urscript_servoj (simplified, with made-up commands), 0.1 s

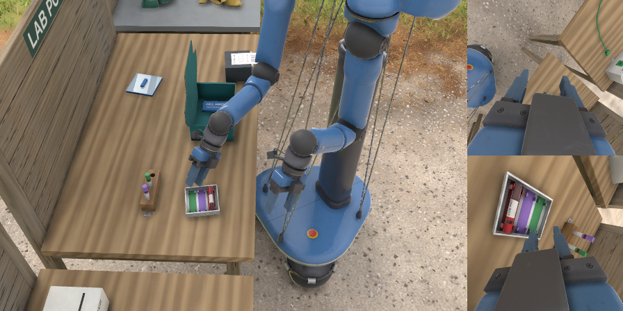R joints -35 13 89 -10 -67 -70, 567 76 78, 57 19 -80, 77 21 60, 34. L joints 22 -10 136 0 -101 69, 404 346 164, 40 16 -90, 92 -1 40, 66. Torso joints 667. Base. Camera 874 1061 1346, -28 -60 -75, -90 44 -2
right: servoj([-0.6042, 0.2310, 1.5506, -0.1786, -1.1615, -1.2290])
right: rq_move(163)
left: servoj([0.3856, -0.1713, 2.3732, 0.0037, -1.7572, 1.2095])
left: rq_move(77)
set_torso([0.667])
set_base([0.000, 0.000, 0.0000])

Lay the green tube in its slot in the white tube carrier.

right: servoj([-0.6203, 0.2063, 1.5270, -0.3871, -1.0369, -1.4082])
set_base([0.000, 0.000, 0.0005])
